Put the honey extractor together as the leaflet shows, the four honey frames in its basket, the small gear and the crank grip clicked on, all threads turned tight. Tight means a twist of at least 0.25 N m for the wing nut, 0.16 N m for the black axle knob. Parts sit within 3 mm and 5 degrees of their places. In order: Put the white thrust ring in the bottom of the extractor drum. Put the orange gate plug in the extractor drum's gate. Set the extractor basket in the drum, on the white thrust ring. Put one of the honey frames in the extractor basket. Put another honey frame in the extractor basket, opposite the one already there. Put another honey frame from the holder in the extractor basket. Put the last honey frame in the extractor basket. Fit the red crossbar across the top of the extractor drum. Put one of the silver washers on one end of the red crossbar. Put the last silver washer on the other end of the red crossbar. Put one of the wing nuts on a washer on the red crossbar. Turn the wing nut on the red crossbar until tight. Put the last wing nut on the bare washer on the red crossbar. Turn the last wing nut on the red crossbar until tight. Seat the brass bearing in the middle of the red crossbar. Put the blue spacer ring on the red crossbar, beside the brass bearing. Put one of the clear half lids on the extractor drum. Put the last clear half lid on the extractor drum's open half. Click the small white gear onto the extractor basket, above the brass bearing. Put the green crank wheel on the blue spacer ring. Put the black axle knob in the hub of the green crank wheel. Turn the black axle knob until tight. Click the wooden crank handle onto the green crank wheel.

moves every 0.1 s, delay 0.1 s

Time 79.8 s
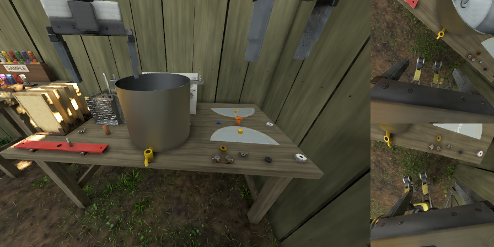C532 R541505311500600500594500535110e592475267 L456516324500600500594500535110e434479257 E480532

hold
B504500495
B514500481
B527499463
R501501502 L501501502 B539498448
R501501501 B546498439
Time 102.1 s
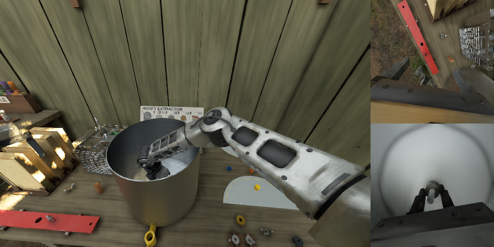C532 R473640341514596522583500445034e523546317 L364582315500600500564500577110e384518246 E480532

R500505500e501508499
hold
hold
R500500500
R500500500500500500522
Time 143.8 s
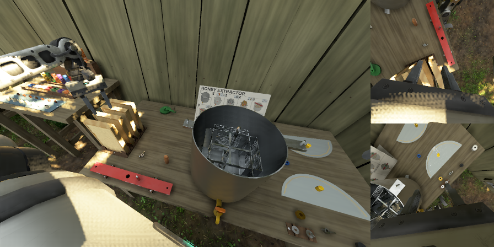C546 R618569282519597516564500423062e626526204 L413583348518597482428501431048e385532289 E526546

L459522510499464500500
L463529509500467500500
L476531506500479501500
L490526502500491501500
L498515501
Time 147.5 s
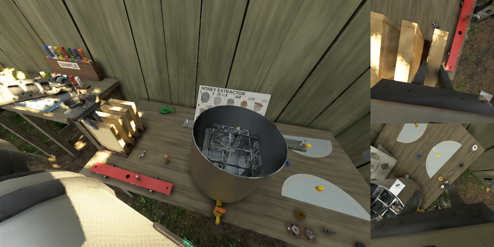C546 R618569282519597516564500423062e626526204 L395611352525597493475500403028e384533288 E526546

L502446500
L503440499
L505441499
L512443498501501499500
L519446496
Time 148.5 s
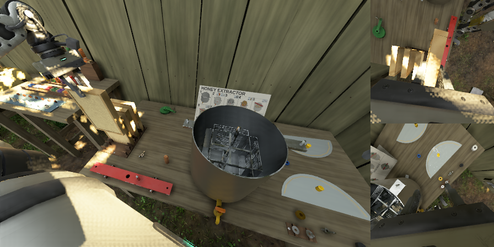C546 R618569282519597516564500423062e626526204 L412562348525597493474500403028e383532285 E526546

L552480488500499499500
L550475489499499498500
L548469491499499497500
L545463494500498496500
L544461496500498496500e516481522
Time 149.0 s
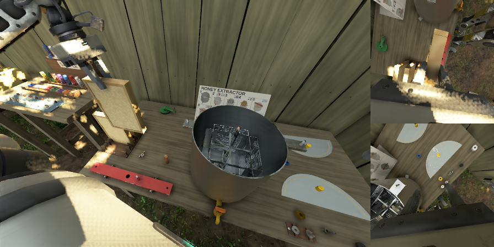C546 R618569282519597516564500423062e626526204 L439550342527596493476499403028e386527292 E526546

L544461498500498497500e518475522
L545463500500499497500
L547468502500499497500
L550473503
L552478504
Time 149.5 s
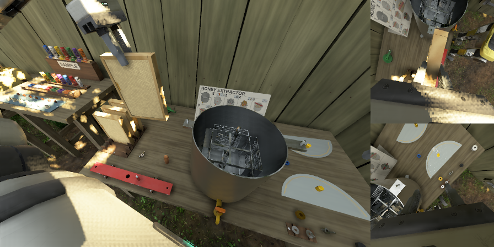C546 R618569282519597516564500423062e626526204 L463531342532594493479500402028e397515305 E526546

L554483504500500499500
L555488505500500498500e536479518
L555491505e538480516
L555494505500501499500e541483515
L555498506e543486514
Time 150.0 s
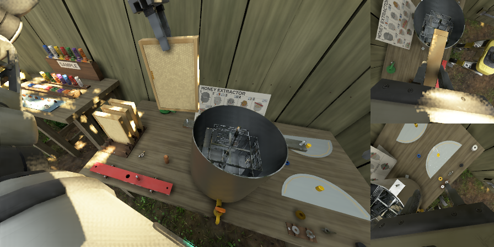C546 R618569282519597516564500423062e626526204 L492524344534594492479500402028e417503316 E526546

L555501506500501500500
L554503506501501500500
L554506506
L553508506500501500500
L552512506500501500500
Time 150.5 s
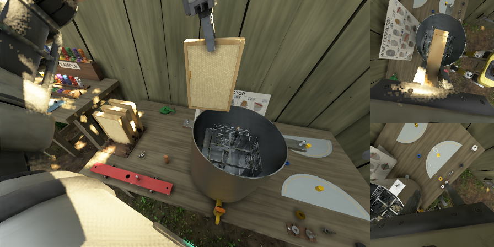C546 R618569282519597516564500423062e626526204 L522526347533594492477500403028e442498323 E526546

L551517506501501500500
L547524506501501500500
L541531505500501500500
L528540504
L514545503
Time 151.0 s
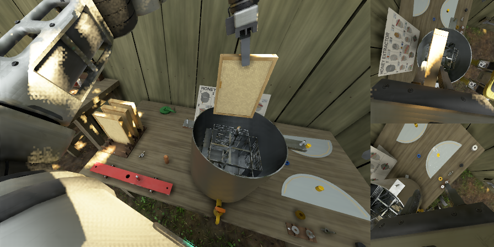C546 R618569282519597516564500423062e626526204 L548538350532594491475500403028e468502323 E526546

L503538502
L498526501
L498512500
hold
hold
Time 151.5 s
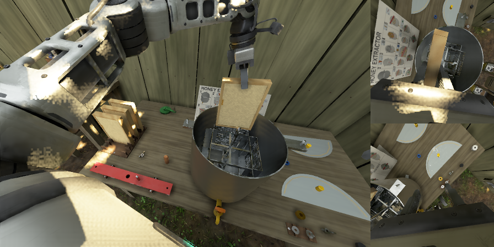C546 R618569282519597516564500423062e626526204 L553556351532594491475500403028e469510326 E526546

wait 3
L499497500
hold
L499497500
hold
L499497500500500499500
hold
L500500499
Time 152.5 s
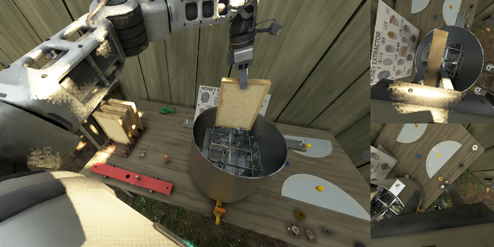C546 R618569282519597516564500423062e626526204 L552556351532594491475500403028e469510326 E526546

L501503499
L501505499
L501505499
L500505499
L500505499
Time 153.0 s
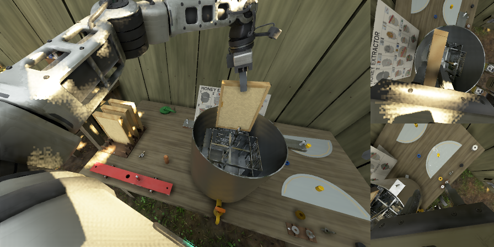C546 R618569282519597516564500423062e626526204 L553558351532594492475500403028e469512326 E526546

L500505499
L499504500
L496503501500500499500
L494504502
L498506501500500500500
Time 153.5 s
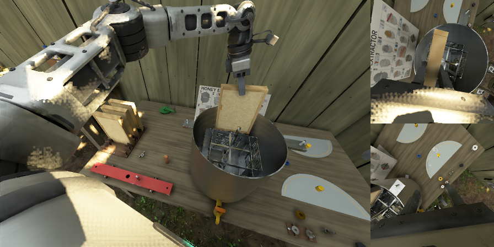C546 R618569282519597516564500423062e626526204 L553562351532594492475500403028e468513327 E526546

L504508498500500502500
L505505498
hold
hold
L499496499500500500500
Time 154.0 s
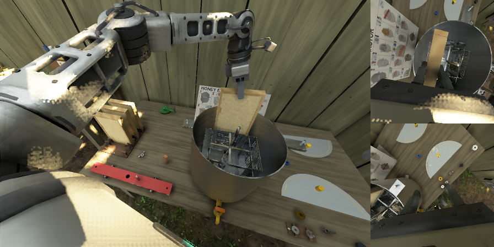C546 R618569282519597516564500423062e625526204 L553566351531595492475500403028e469515327 E526546

hold
hold
L503506499501500501500
L506516499501500502500
L507526498500500503500
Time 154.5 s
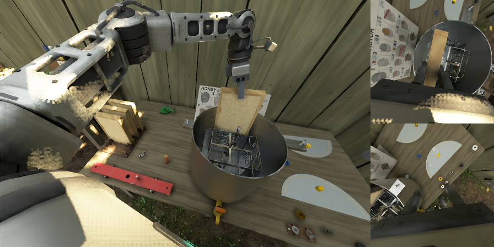C546 R618569282519597516564500423062e626526204 L553567351530595492475500403028e471515326 E526546

L505531499500500502500
L502537499
L500541500
L500543499500500500500
L500541499
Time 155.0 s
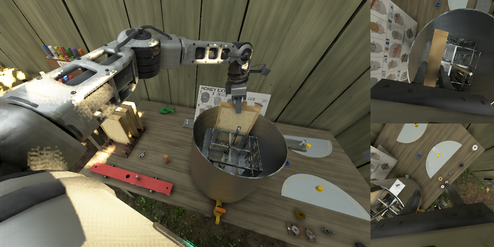C546 R618569282519597516564500423062e626526204 L556586350527596493475500403028e475524326 E526546

L499533499
L499524500
L499514500
L500507500
L500502500
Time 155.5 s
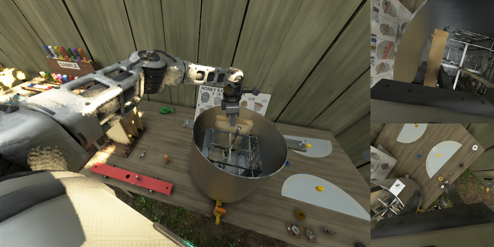C546 R618569282519597516564500423062e626526204 L556603350527596493475500403028e477533326 E526546

hold
hold
L500500499500500500520
hold
hold
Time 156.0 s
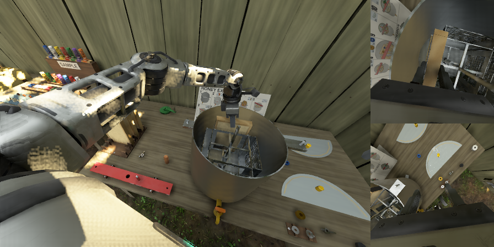C546 R618569282519597516564500423062e626526204 L556604350526596493475500403045e477534326 E526546

L499501500
hold
L499500500
L500494500
L500485500
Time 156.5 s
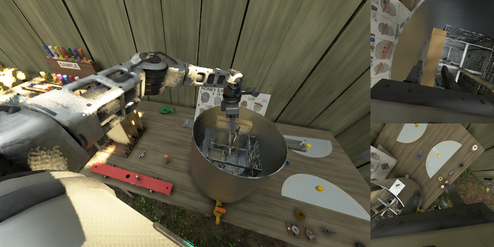C546 R618569282519597516564500423062e626526204 L556604350526596493475500403048e477534326 E526546

L500474500
L499466500
L489465502
L472473504
L455482506e454481509
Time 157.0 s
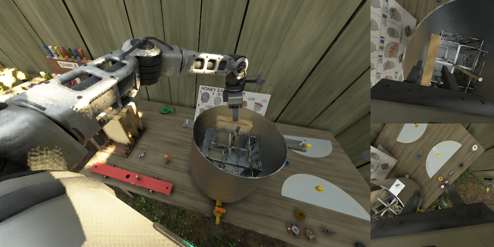C546 R618569282519597516564500423062e626526204 L554590351526596493475500403048e473526327 E526546

L444489507500501500500e445485507
L439494507
L437498508500501501500
L436500508
L437502507
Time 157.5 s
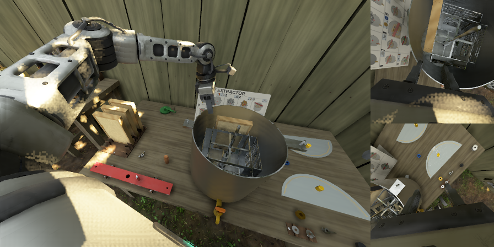C546 R618569282519597516564500423062e626526204 L525584354526596493474500403048e445520330 E526546

L437503507
L437504507
L437506506
L438506506
L438507506
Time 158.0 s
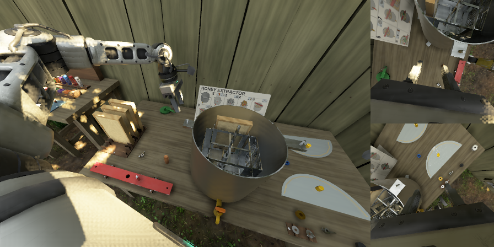C546 R618569282519597516564500423062e626526204 L491586358526596493474500404048e417522322 E526546

L438507506
L437507506
L437507507
L438506507
L438506506
